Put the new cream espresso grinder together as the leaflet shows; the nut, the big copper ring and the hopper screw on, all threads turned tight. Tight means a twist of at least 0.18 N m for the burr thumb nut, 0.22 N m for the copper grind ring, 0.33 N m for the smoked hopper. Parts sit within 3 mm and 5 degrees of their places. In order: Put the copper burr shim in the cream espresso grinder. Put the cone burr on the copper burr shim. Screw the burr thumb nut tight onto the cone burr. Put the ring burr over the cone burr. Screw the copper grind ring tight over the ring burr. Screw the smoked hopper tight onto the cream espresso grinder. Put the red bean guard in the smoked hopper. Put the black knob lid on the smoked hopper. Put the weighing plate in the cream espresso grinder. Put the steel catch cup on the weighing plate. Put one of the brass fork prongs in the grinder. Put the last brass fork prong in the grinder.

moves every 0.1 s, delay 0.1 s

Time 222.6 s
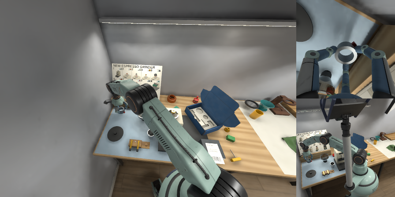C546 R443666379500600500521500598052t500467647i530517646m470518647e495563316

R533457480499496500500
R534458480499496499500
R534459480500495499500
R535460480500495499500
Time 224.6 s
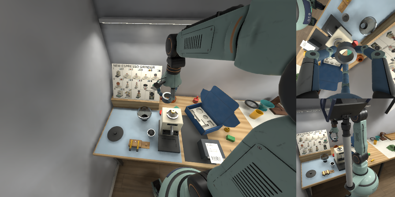C546 R530597344499600500486500599052t500467647i529517646m469517646e544509261

R522543499500497499500
R513548500
R506545500500499500500
R502533500
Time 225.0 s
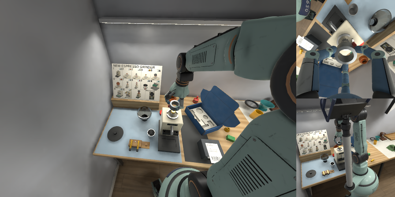C546 R538615343500600500482500598052t500467647i529517646m469517646e544511268

R501521500
R500510500
hold
hold
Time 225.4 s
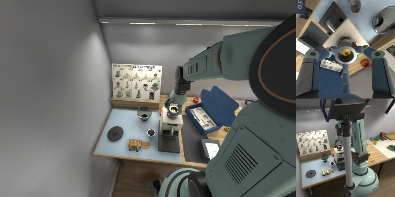C546 R539624343500600500482500598052t500467647i529517646m469517646e543511271

hold
R500500500
R499501500500499500500
R499502500i485490495m517490494
R500503500
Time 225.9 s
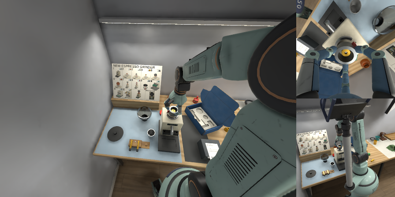C546 R538624343500600500481500598052t500467647i529517646m469517646e543511272

R500504500
R500505500
R500505500
R500504500
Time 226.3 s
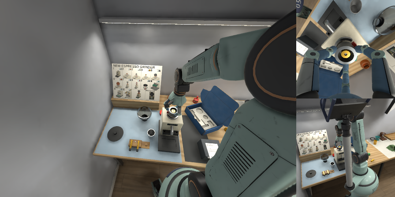C546 R538626343500600500481500598052t500467647i530517646m470518646e543512273

R500504500
R500504500
R500504500
R500504500
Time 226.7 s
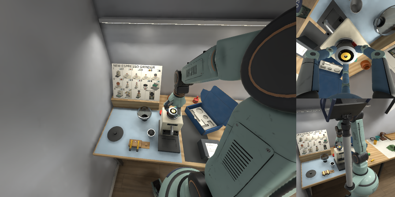C546 R538628343500600500481500598052t500467647i530517646m470518646e543512275

R500504500
R500505500
hold
hold
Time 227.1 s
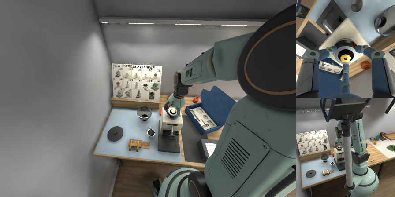C546 R538631343500600500481500598052t500467647i530517646m470518646e543513276

hold
Ri484491494m516488494
hold
hold
hold
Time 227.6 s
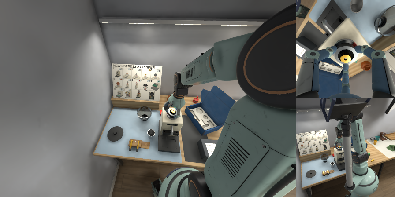C546 R538630343500600500481500598052t500467647i530517646m469517646e543513276

hold
R500500500t500508498i490494497m510493497
Rt500501500i498499500m502499500
Rt500498500i501501500m499501500
Rt500497500i503502500m497502500
Rt500492500i507504500m494504500
Rt500480500i518510500m483510500
Rt500471500i525514500m475514500
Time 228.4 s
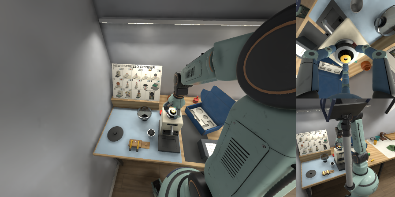C546 R538630343500600500481500598065t500460647i535520647m464521647e543513276

Rm481511500
Rm490506499
hold
hold
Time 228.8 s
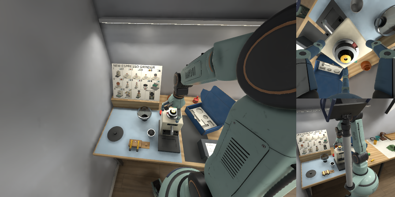C546 R538630343500600500481500598116t500434647i557533647m443533647e543513276

hold
hold
hold
R500497500
R500491500
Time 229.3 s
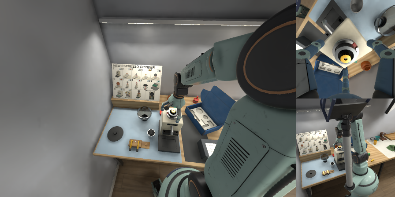C546 R538630343500600500481500598117t500433647i558533647m442533647e543512276

R501485502500499500500
R502479507500496500500
R504480517500491500500
R508491532500485500500
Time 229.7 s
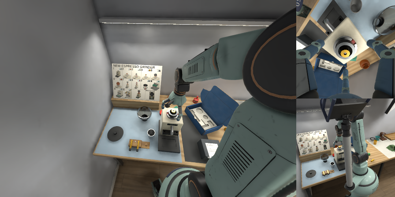C546 R539623345500600500476500597117t500433647i558533647m442533647e543512274

R512504544500479500500
R514514551500475500500
R514521553501472499500
R514526552501471499500
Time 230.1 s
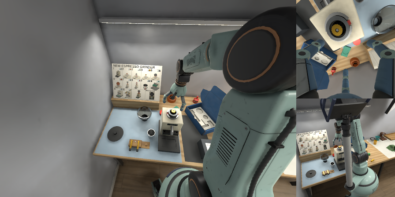C546 R544626365499600499446500584117t500433647i558533647m442533647e544519293

R513528550501471499500
R513529550502471499500
R513531550502471500500
R513532548502471500500
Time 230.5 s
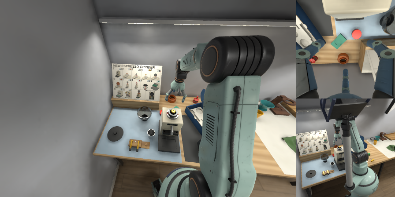C546 R550638387500600500415500553117t500433647i558533647m442533647e547534314

R513534548502471499500
R512535547502471499500
R512536546502471499500
R512537544502471499500
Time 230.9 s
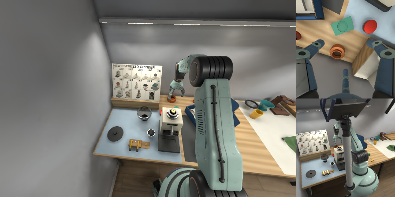C546 R556652407500600501401500512117t500433647i558533647m442533647e550555330

R510537540502472499500
R508534534502475499500
R506528525501480499500
R504520515501487499500
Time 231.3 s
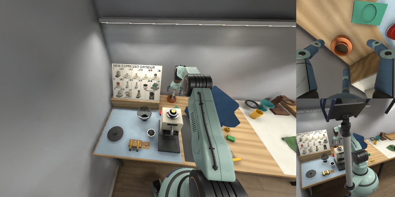C546 R560667423500600501404500473117t500433647i558533647m442533647e553580340

R502513507501493499500
hold
R500501501501499500500
hold
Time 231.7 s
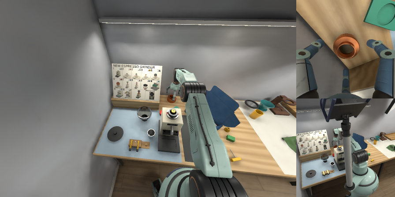C546 R561672426501600502407501464117t500433647i558533647m442533647e553585341

R500500500
R499501500t500506500i495497500m504497500
R498505500
R498510501500501501500i495497500m505498500
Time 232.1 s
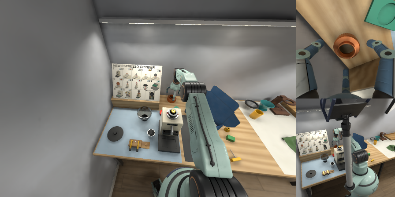C546 R561672426501600503407502463112t500436647i555532646m444532647e553585342

R498517501501501501500i495497500m505498500
R498522500i495497500m505498500
R499522500t500502500i495497500m505497500
R500517501t500503500i495497500m504497500
